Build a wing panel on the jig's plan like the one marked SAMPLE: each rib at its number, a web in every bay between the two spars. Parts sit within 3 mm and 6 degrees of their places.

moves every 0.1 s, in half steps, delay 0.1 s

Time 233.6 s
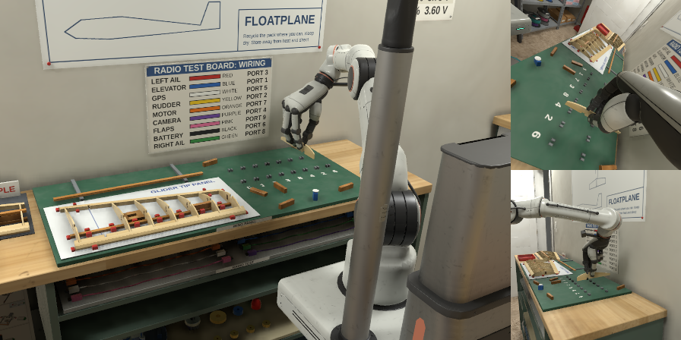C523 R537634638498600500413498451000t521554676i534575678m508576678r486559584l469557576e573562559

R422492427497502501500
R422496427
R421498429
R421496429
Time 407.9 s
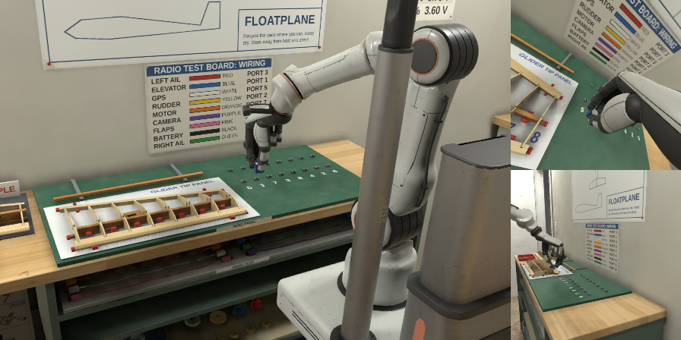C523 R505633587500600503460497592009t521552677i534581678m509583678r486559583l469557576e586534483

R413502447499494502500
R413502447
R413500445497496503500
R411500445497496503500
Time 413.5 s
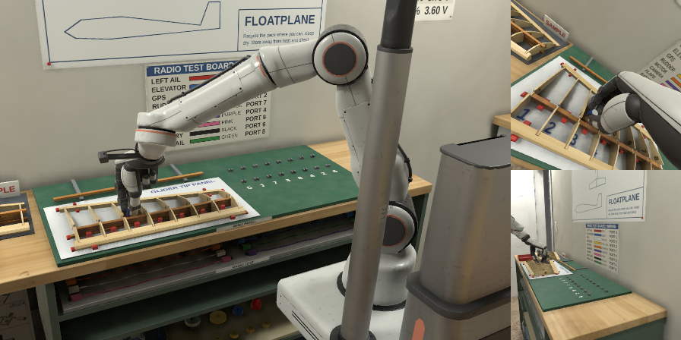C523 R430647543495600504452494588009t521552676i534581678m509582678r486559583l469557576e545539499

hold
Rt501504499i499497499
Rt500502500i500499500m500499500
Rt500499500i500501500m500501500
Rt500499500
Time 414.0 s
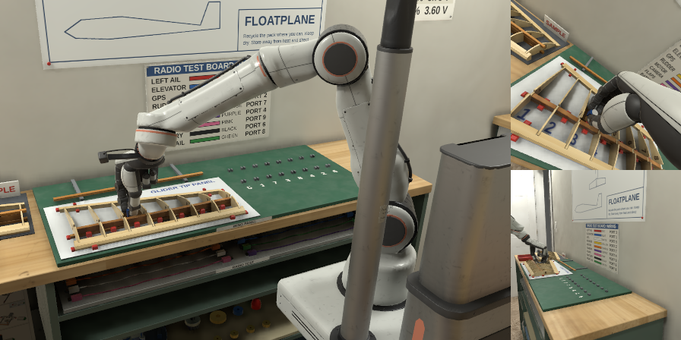C523 R430647543495600504452494588010t521551677i534582679m509583678r486559583l469557576e545539499

Rt500498500i500502500m500502500
Rt500498500i500502500m500502500
hold
Rt500498500m500500499
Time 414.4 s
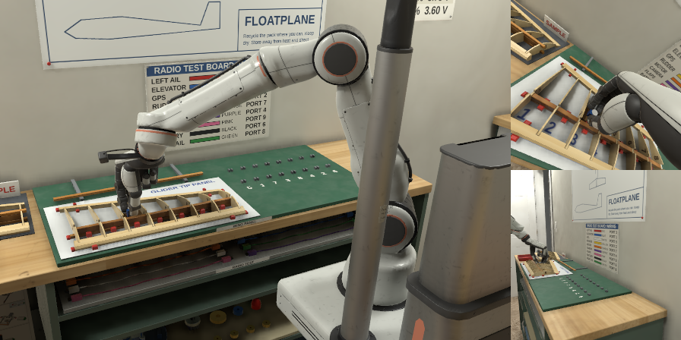C523 R430647543495600504452494588013t521550676i534584678m509585678r486559583l469557576e545539499

Rt500498500m500499500
hold
Rt500497500
hold
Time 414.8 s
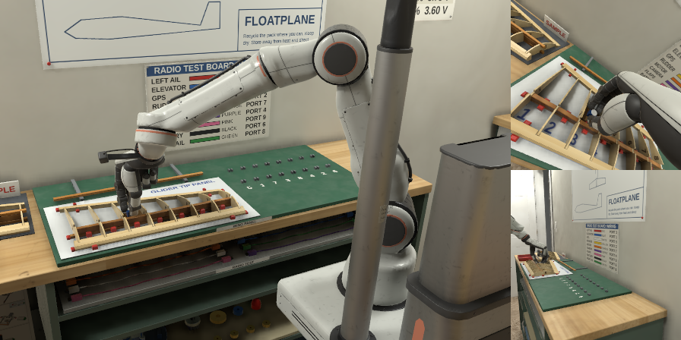C523 R430647543495600504452494588013t521550676i534584678m509584678r486559583l469557576e545539499

hold
hold
Rt500498501
Rt500496501i500502500m500502500
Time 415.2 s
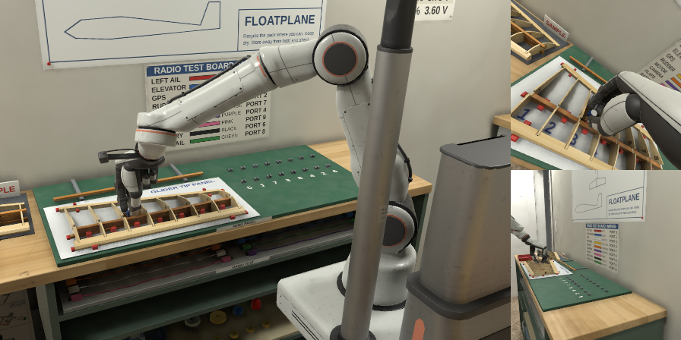C523 R430647543495600504452494588014t521549676i534584678m509584678r486559583l469557576e545539499

R502496501t500495501
hold
R503496499
R503494499
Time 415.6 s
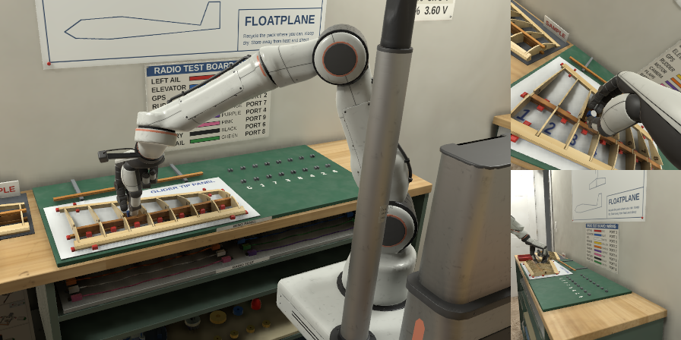C523 R430646543495600504452494588018t522547676i534586678m509586678r486559583l469557576e545539499

R503490499t500497501
R502482501t500501500i500501500r500499502l500499502
R501464503r500499503l500500504
R499452515l500500504
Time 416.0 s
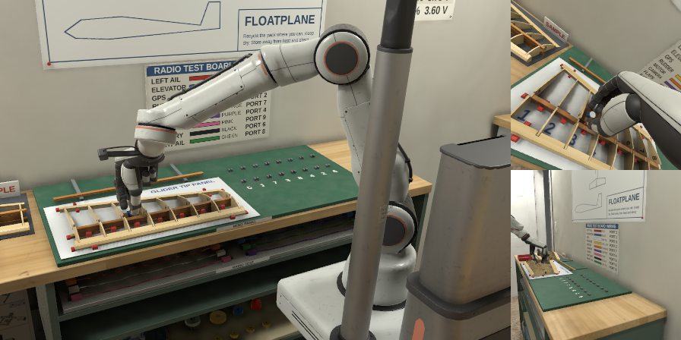C523 R430642543495600504452494588020t521545677i534587678m509586678r486558585l469557578e547538499

R491456550i499500500r500500503l500500504
R485470584t500501500r500500503l501500502
R481484600499498497500r500500503l501500502
R480492603r500500503l501500502
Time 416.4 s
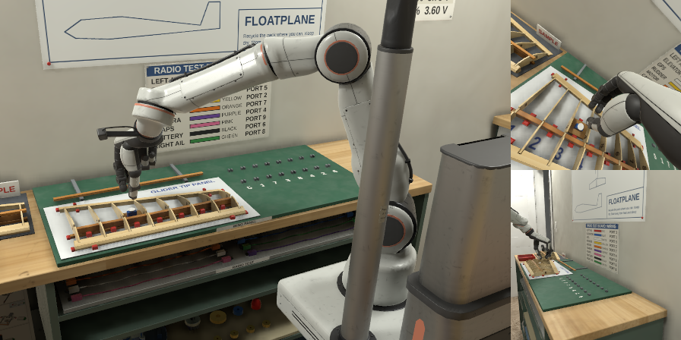C523 R427635558496600503452495587019t521546677i533587678m509586678r486558589l469557581e544540503

R479500605501500498500r500500503
R482508602r500500503l501499502
R483520594500500500500
R488530581r500499502
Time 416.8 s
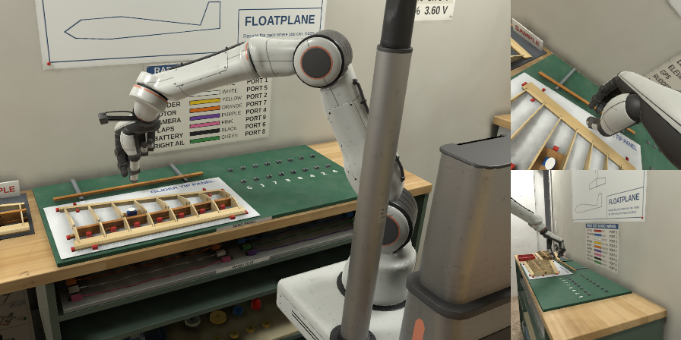C523 R422638580499600502451498587019t521546677i533587678m509586678r486558592l470556584e535546512

R493536550l500499501
R498532523
R501518504
Rl501500500
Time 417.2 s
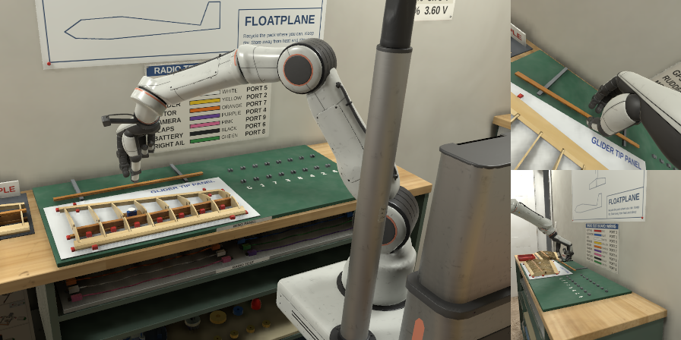C523 R421644587499600502451498587019t521546677i533587678m509586678r486557594l469555585e531549516

R503496499
hold
R502500501
R499510502
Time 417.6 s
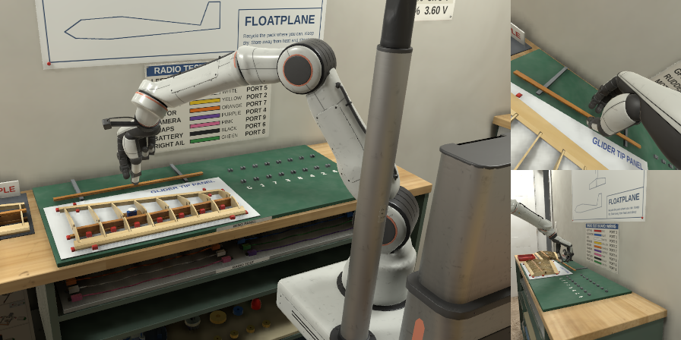C523 R421644587498600503451497587019t521546677i533587678m509586678r486557594l470555585e531549516

R499520502500498500500
R500522500
R503518499
R503510499
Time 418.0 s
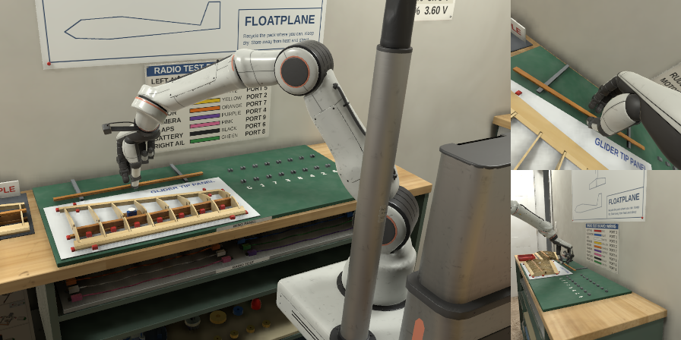C523 R420649588498600503450497587019t521546677i533587678m509586678r486557594l470555585e530550517

hold
hold
Rt500501500i500498500
Rt500505500i500494500m500495500
hold
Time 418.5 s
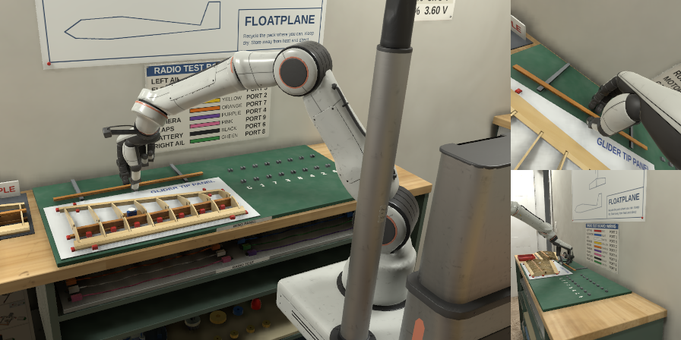C523 R420650588498600503450497587018t522547677i533586678m509586678r486557594l470555585e530550517

Rt500505500i500494500m500495500
Rt500505500i500494500m500495500
Rt500505500i500494500m500495500
Rt500502499i500497499m500499499
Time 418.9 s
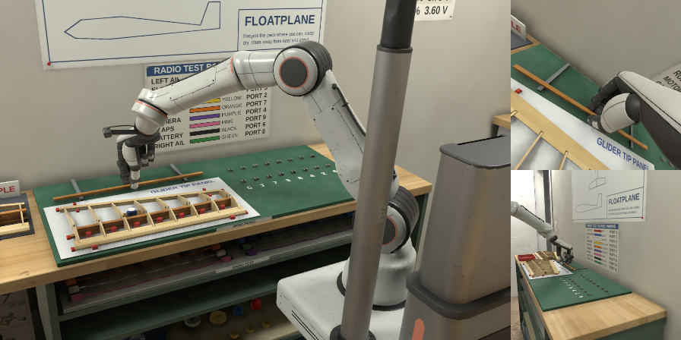C523 R420650588498600503450497587007t522551677i534580679m509580678r486557594l470555585e530550517

Rt500506498i499497498m499499499r500500499l500500499
Rt501510497i499496498m499498498r500500496l501500496
Rt501509497
Rt501509497i499495498m500496498r500500496l501501496
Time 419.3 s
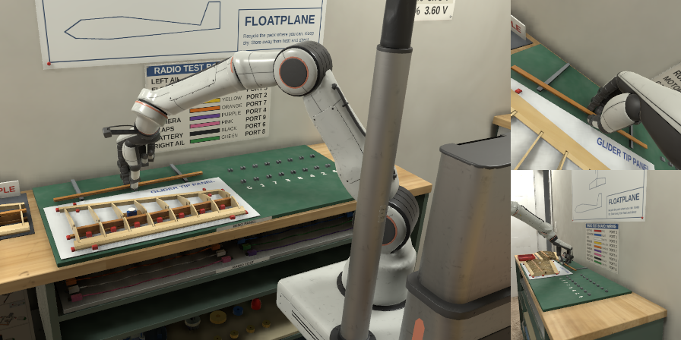C523 R420650588498600503450497587006t521552677i534579679m509580678r486557591l470555582e530550517

R503496499i499494498r500500496l501501496
R503492499
R503488499m500496499r500501496l501501497
R502484501r500501496l500501497
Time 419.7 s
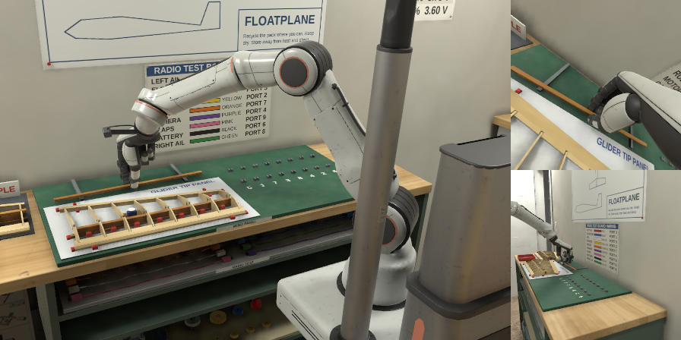C523 R420649587498600503450497587006t521552677i534579678m509580678r486557586l470556577e530550517

R502482501
R502482501r500501496l500501497
R503488499
R503494499
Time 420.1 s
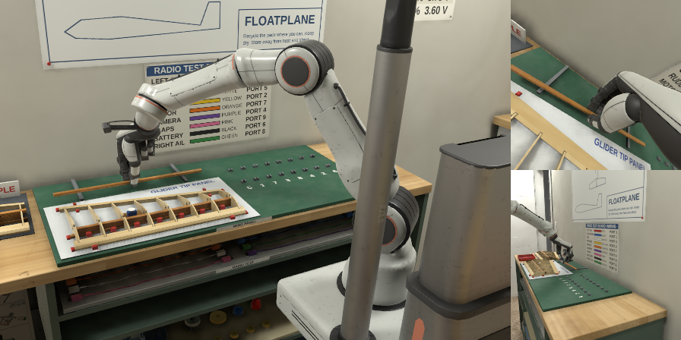C523 R420646588498600503450497587006t521552677i534579678m509580678r486558581l470558574e531550517

Rr499502498l500501499
hold
hold
R503486499
R506468496
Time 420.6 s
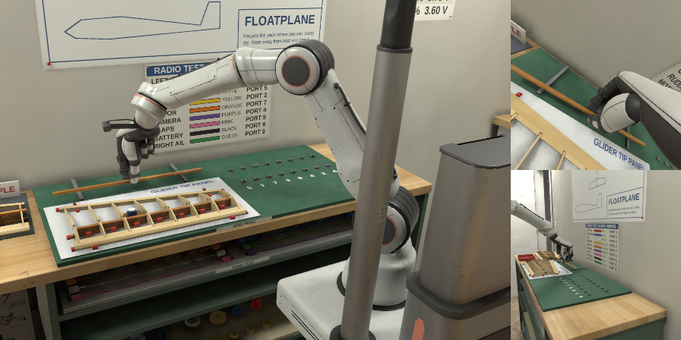C523 R420646587498600503450497587006t521552677i534579678m509580678r486560580l469559573e531549516

R513452481
R525444460501502498500
R538452437501504498500
R547466421501504498500
